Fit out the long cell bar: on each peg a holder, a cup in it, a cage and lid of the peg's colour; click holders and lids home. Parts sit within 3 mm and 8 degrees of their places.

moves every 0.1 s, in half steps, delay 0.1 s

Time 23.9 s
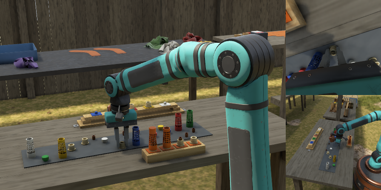C518 R478658596500600500403500476021

R485444601
R481444625
R477448641
R477452649
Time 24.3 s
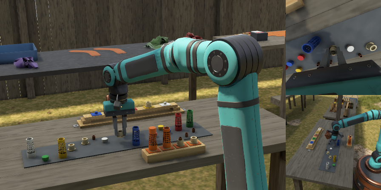C518 R475650610500600500403500476021

R477458651
R478462653
R476466653
R478470655
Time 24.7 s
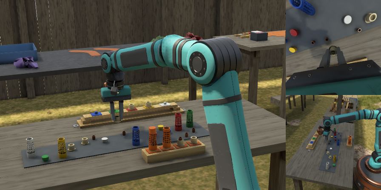C518 R471644633500600500403500476021

R476474655
R478480653
R480494639
R483506617
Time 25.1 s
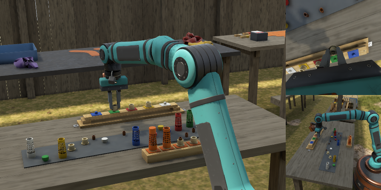C518 R467640657500600500403500476021

R488508580
hold
R498500516
hold
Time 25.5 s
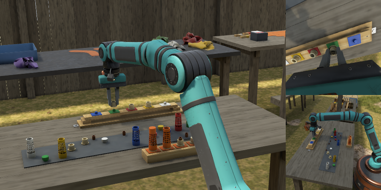C518 R465642670500600500403500476021

hold
hold
R502508499
R502518500
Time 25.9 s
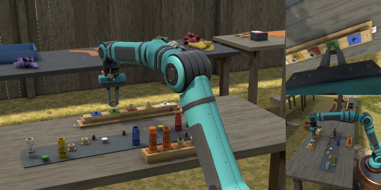C518 R465642670500600500403500476021

R502528500
R502536500
R502540499
R502542499
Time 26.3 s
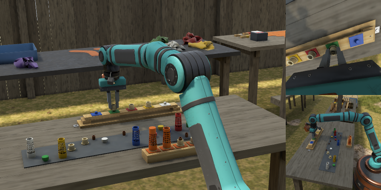C518 R465646670500600500403500476021

R502538499
hold
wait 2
R500510500
R500498500
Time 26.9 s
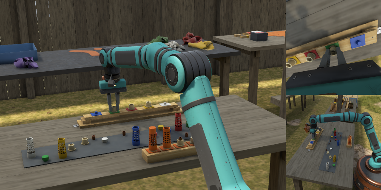C518 R465648670500600501403500476021

R500494500
hold
hold
hold
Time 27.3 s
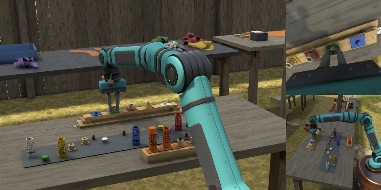C518 R465648670500600500403500476021

R502494500502500500513
hold
hold
hold
hold
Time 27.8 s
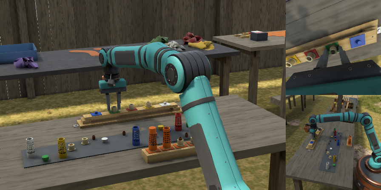C518 R465648670500600500403500476034

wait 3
R502496499
hold
hold
R500460490
R494430476
R481422437
R467438401
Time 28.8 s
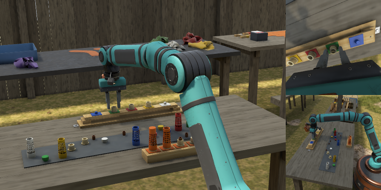C518 R465644669500600500403500476034

R456468371
R451490358
R448508353
R449516351
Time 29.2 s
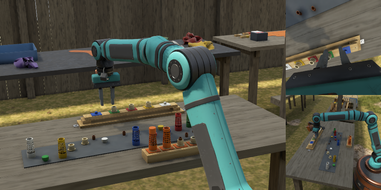C518 R459637653500600501403501476034

R449522351
R449526351
R449530351
R450534355
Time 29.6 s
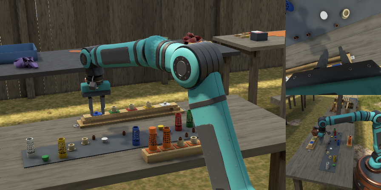C518 R451640631500600501403501476034

R457542374
R468548399
R479540435
hold
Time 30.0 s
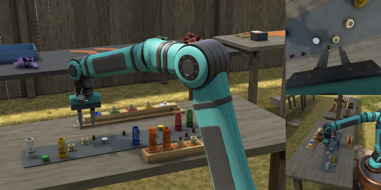C518 R443647611501600501403501476034

hold
hold
hold
hold
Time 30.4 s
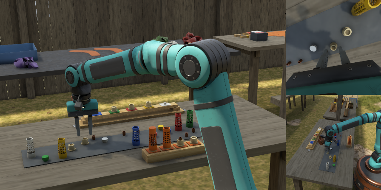C518 R442650606500600501403500476034

R502518499
R502536499500500502500
R502544499
R500538498
R502522499
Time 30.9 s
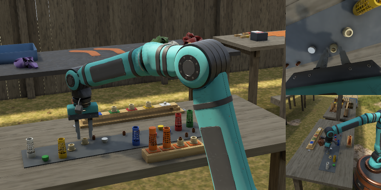C518 R442654606500600500403500476034

R500510498
R502502499
R502498499500500500466
R502498499
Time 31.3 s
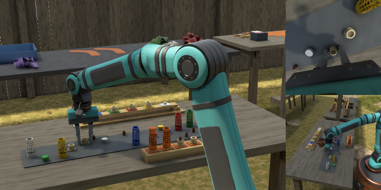C518 R442658606500600500403500476034

hold
hold
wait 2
R504468517
R506440541
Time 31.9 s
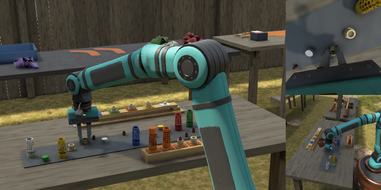C518 R442658606500600500403500476021

R508422576
R511422604
R511434627
R513444639
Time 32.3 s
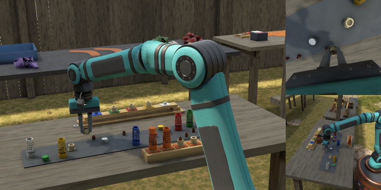C518 R442648615500600500403500476021

R515454644
R517464647
R516474648
R516484648
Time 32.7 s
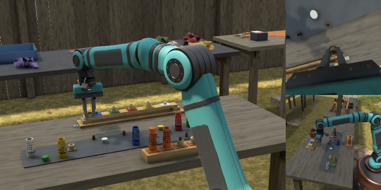C518 R444641637500600500403500476021

R514500633
R513514613
R508516574
R506508541
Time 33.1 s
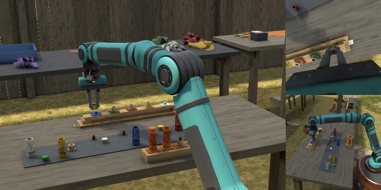C518 R446640658500600500403500476021

hold
hold
R502498500
hold
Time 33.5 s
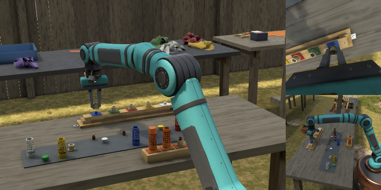C518 R446642663500600500403500476021

hold
hold
R502506499
R502518500
R502530500
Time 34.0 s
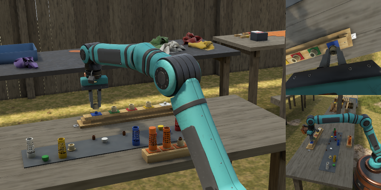C518 R446642663500600500403500476021

R502536500
R502540499
R502540499
R502538499
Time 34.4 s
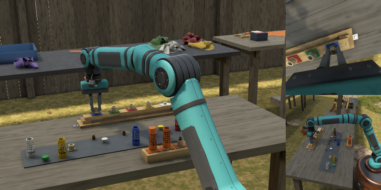C518 R446646664500600500403500476021

hold
hold
hold
R502510500
R502496500
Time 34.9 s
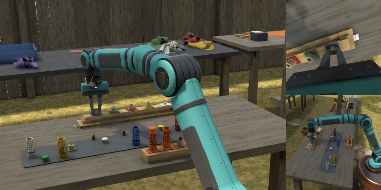C518 R446648663499600501403499476021

R502494500
hold
hold
hold
R502492500500498500513
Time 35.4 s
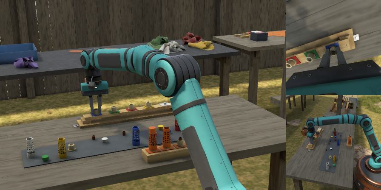C518 R446648663500600500403500476021

hold
R502494499
hold
hold
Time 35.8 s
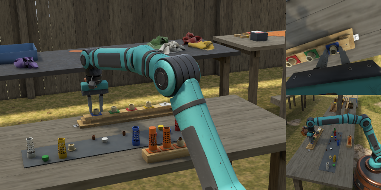C518 R446648664500600500403500475034

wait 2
R500466492
R497440479
R490434444
R483452407
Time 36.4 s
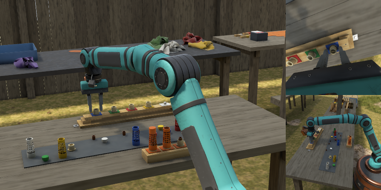C518 R446645663500600500403500475034

R476478378
R473496365
R474506361
R474510359
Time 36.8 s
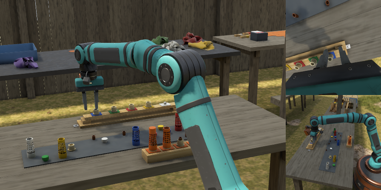C518 R443640647500600500403500475034

R472512359
R472514359
R472514361
R472516359
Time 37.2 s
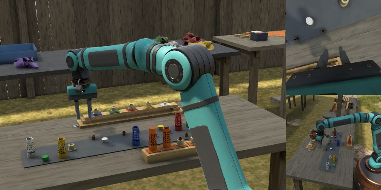C518 R438642626500600500403500475034

R472516361
R473518363
R479528383
R483536407
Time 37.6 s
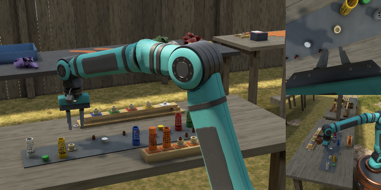C518 R434645605500600500403500475034

R491532440
hold
hold
hold
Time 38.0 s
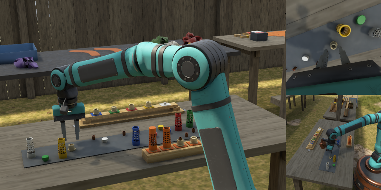C518 R431650594500600500403500475034

hold
hold
R502518499
R502536499
R502544499
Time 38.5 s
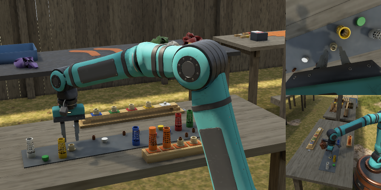C518 R431650593500600500403500475034

R500540500
hold
hold
R502502499
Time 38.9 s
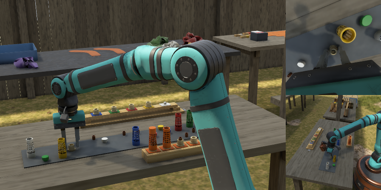C518 R431657593500600500403500475034

R502498499500500500466
hold
hold
hold
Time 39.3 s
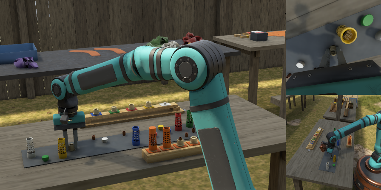C518 R431658593500600500403500475021

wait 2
R524478521
R545460543
R572448572
R588450591
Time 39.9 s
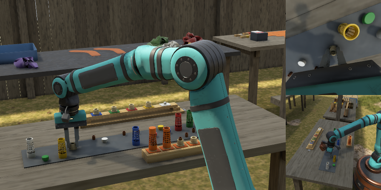C518 R433656595500600500403500475021

R600458602
R604464607
R606468608
R606470610
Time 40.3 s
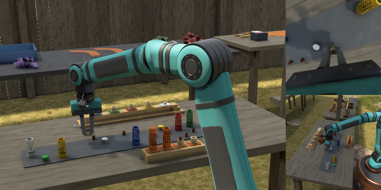C518 R447649610500600499403499475021

R608474610
R607476612
R608476610
R608478610
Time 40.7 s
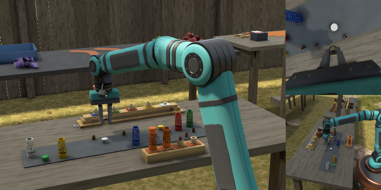C518 R463645627500600499403499475021

R608480610
R610480611
R610484611
R609484613
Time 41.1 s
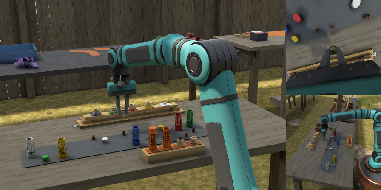C518 R479642644500600499403500475021

R607484612
R607488612
R608488610
R610490611
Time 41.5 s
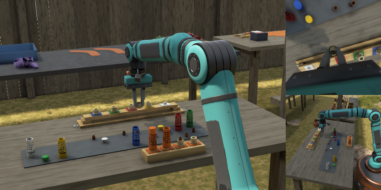C518 R495640661500600499403500475021

R610494611
R606498610
R596508599
R581514585
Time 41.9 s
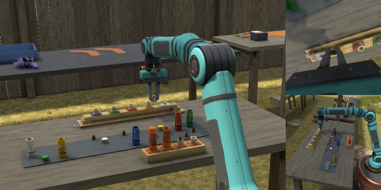C518 R511639678500600499403500475021

R558512556
hold
hold
hold
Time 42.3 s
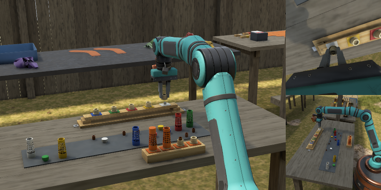C518 R522642689500600499403500475021

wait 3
R500498498
R499498498
hold
hold
R499508498
R498520500
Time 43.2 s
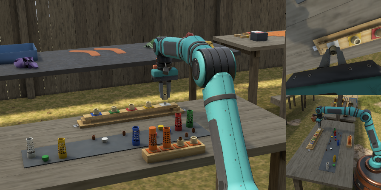C518 R522642690500600500403500475021

R498530500
R498536500502500500500
R500540498
R501542496
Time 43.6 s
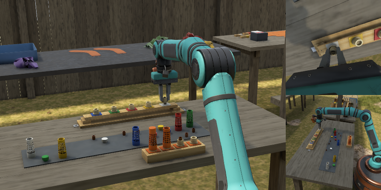C518 R522646690500600500403500475021

R500538498
hold
hold
hold
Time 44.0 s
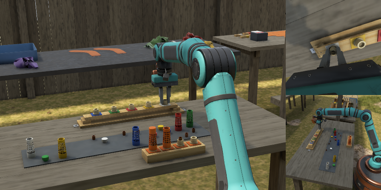C518 R522648690500600501403500475021

R498510500
R498498500
R498494500
hold
hold
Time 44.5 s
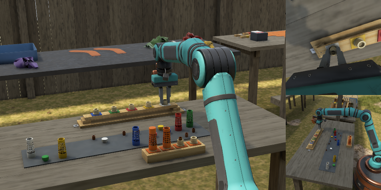C518 R522648690500600500403500475021

hold
R499494498500500500513
hold
hold
hold
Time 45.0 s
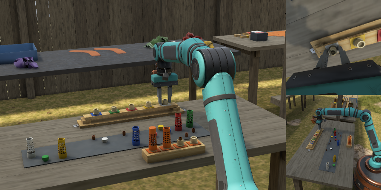C518 R521648690500600500403500475034

hold
hold
R506468485
R514440469
R528426433
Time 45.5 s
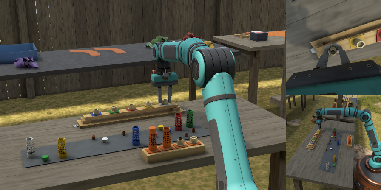C518 R522646689500600500403500475034

R539432403
R550448379
R555462367500500500490
R558472364
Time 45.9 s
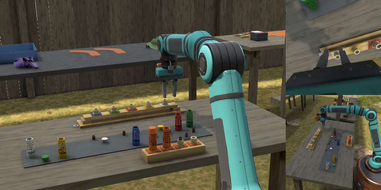C518 R528637675500600500403500475034

R556478362
R557484360
R557490360
R557498360
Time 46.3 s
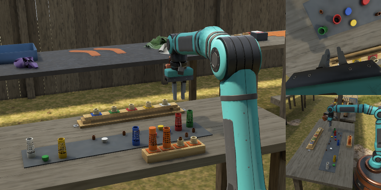C518 R536634655500600500403500475024

R556512364
R550542379
R540572399
R528594431
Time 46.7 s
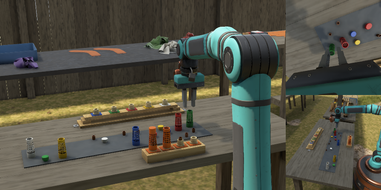C518 R544637635500600500403500475024

R516596461
R507572481
hold
hold
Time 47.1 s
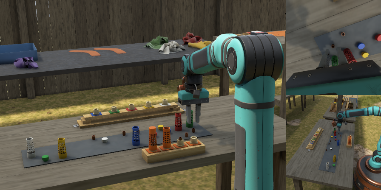C518 R547650628500600500403500475024

hold
hold
R500514498
R500528498
R502536499
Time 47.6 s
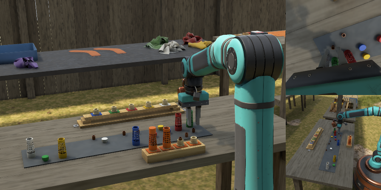C518 R547652628500600500403500475024

R500530498
R500518498
R500508498
hold
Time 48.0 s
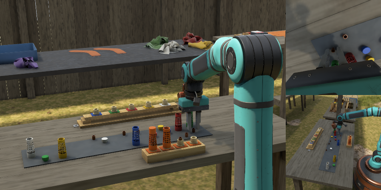C518 R547657628500600500403500475024

R500500498500500500486
hold
hold
R500498498500500500497
